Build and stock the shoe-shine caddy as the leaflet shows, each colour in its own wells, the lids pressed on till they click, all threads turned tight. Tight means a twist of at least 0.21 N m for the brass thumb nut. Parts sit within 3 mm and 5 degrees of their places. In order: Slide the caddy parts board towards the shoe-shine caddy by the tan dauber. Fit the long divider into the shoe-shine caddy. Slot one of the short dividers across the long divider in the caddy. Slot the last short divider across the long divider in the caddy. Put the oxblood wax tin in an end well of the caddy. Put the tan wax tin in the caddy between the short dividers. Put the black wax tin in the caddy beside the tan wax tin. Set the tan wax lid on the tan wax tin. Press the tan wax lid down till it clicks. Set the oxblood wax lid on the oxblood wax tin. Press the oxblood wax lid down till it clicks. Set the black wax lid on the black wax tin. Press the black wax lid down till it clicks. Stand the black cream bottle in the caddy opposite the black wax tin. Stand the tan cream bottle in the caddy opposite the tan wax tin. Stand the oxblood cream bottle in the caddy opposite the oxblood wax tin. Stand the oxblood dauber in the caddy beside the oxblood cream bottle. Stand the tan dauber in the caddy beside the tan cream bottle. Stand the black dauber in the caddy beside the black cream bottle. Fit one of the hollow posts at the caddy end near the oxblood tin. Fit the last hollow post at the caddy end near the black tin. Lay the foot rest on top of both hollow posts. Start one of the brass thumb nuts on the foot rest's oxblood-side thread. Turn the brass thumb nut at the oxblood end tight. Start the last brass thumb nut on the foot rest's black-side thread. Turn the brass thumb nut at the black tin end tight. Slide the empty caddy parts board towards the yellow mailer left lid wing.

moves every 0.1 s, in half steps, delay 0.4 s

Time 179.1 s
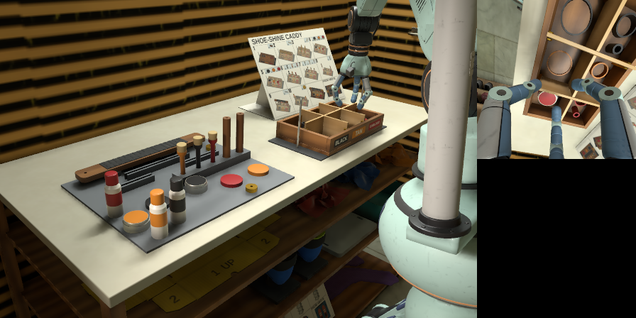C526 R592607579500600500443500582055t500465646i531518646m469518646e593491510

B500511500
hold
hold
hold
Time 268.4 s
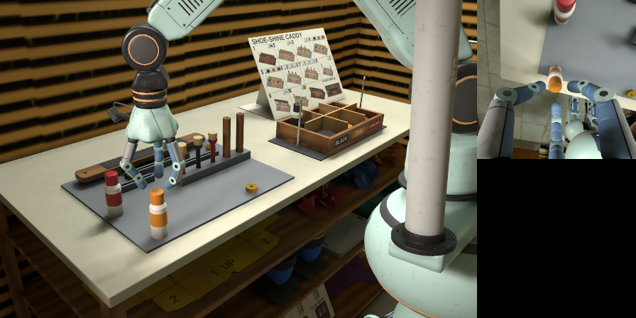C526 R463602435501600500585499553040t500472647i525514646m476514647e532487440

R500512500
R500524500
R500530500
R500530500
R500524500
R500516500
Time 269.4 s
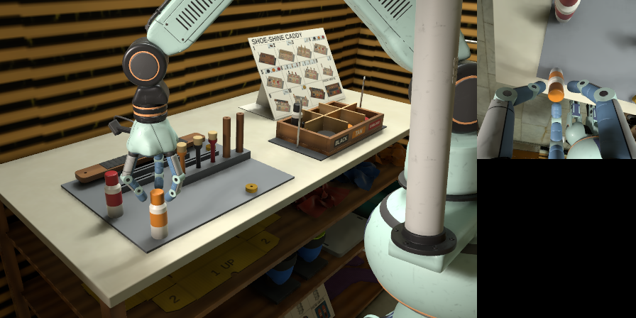C526 R462609435501600500585499553040t500472647i525514646m476514647e528490440

Rt500505500i496498500m505497500
Rt500505500i496498500m505497500
Rt500505500i496498500m505497500
Rt500505500i496498500m505497500
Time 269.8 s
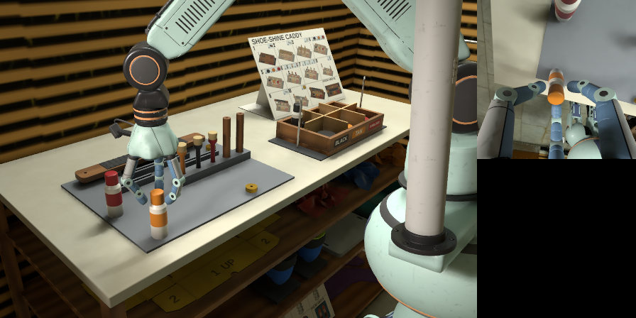C526 R462610435501600500585499553039t500473647i524514646m477513647e528490440

Rt500500499i496497500m501499499
Rt500499500i496497500
Rt500504499i497498499m505496498
Rt500509497i493497496m511494495
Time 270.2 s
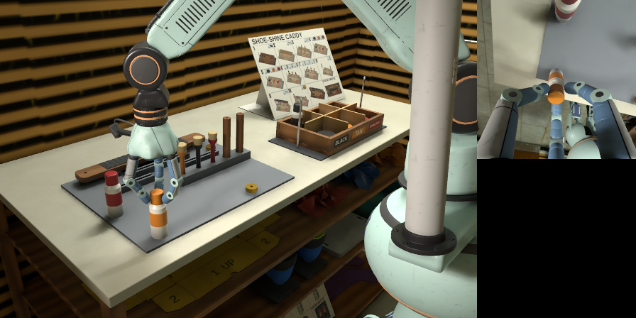C526 R462610435501600500585499553027t500479647i520512646m482510647e528490440

Rt500511496i492496495m513493494
hold
Rt500508497i492495496m511493495
hold
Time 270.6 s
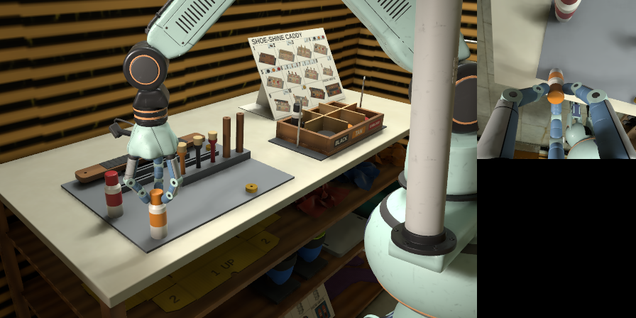C526 R462610435501600500585499553024t500479647i517509647m483510647e528490440

hold
R503484505
R508470512
R521466529
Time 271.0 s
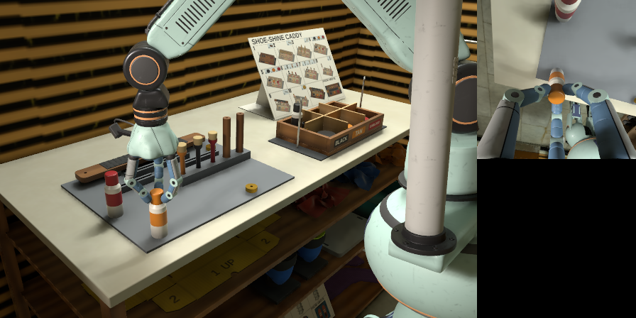C526 R462610435501600500585499553021t500481647i517510646m485510647e528490440

R533468548t500509496i491495495m510492494
R544468566t500510496i489494495m512491494
R551470578500500500500t500511495i488494494m513490493
R556470583t500512495i488493494m514490492
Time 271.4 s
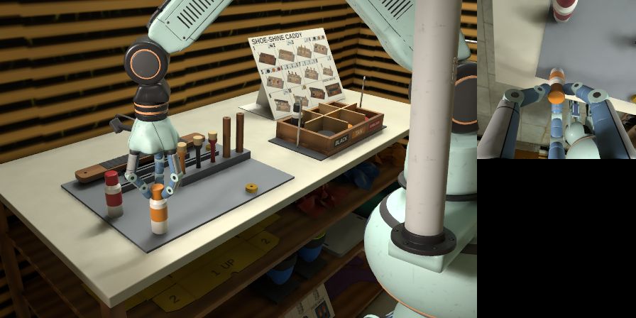C526 R463608436501600500585499553021t500481647i517509646m485510647e530489441

R556470583
R556468583
R558468585
R558470585
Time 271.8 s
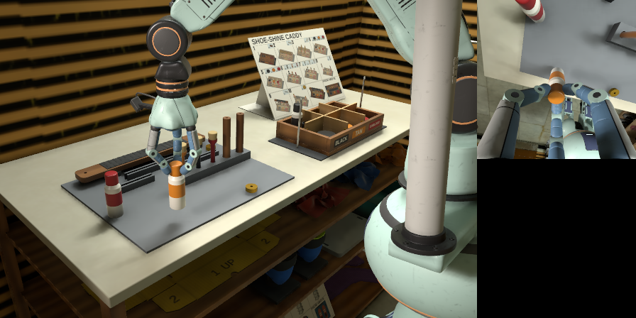C526 R471601448501600500585500553021t500481647i516509646m485509647e539482446

R556470583
R556468585
R558470585
R556470583502498498500
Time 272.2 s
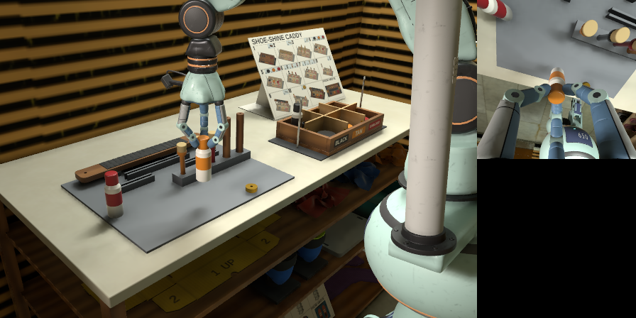C526 R485593469500600499585500553021t500481647i516509646m485509647e550476452

R556468585
R556470585
R558470587
R556470585
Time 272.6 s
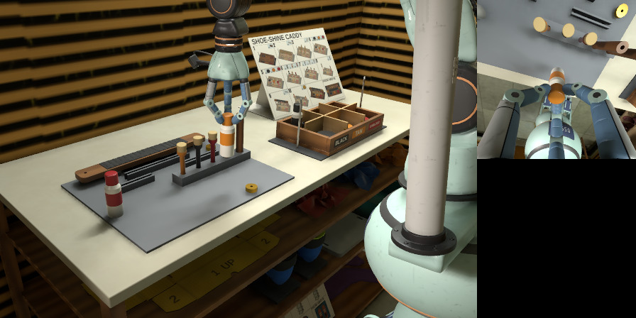C526 R498587487500600499585500553021t500481647i516509646m485509647e560472456

R554470583
R556470583
R556470585
R556472585
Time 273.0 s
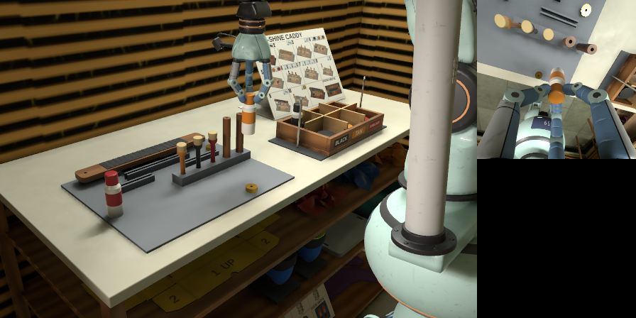C526 R510580506500600499584500554021t500481647i516509646m485509647e566470458

R558474587
R558478585
R558482587
R559486588
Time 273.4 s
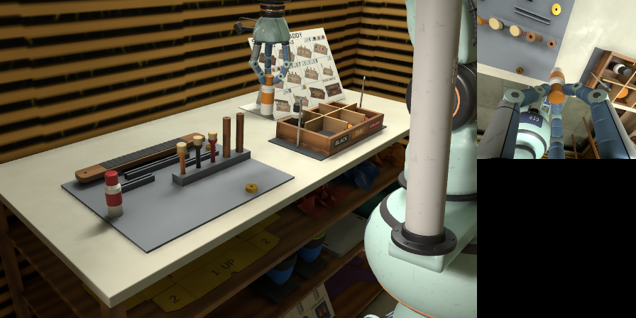C526 R523573524500600499584500554021t500481647i516509646m485509647e569471463

R559490588
R559498590
R558506587
R558516585
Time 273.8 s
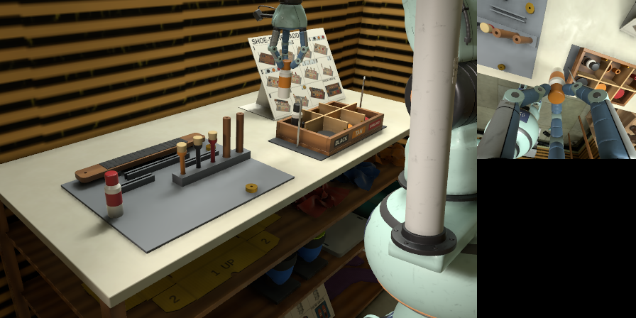C526 R536568544500600499584500554021t500481647i516509646m485509647e571474471

R558528585502498498500
R553544578
R547560571
R537574557
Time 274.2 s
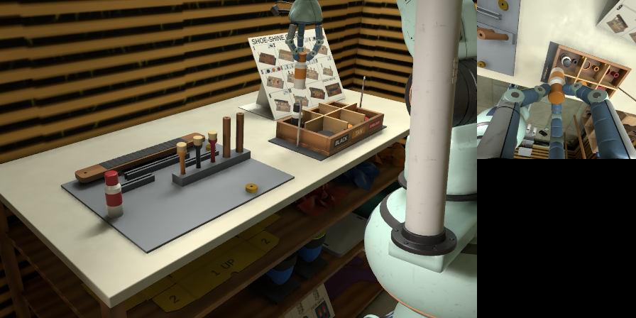C526 R549568563501600499584500554021t500481647i516509646m485509647e573480483

R528582543t500512494m513489492
R519580528
R511574517
R505560507
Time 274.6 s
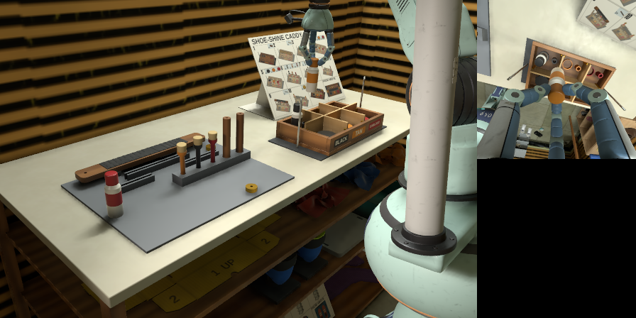C526 R561577580501600499584499555021t500481647i516509646m485509647e575491498

R502548502
R502534502
R500522502
R500510500
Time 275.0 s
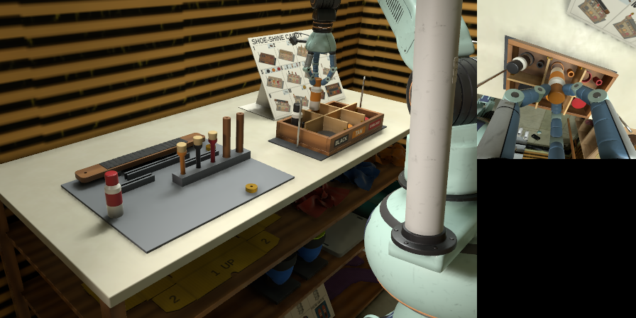C526 R565592587501600500584499555021t500481646i516510646m484509647e576501507

hold
hold
hold
hold
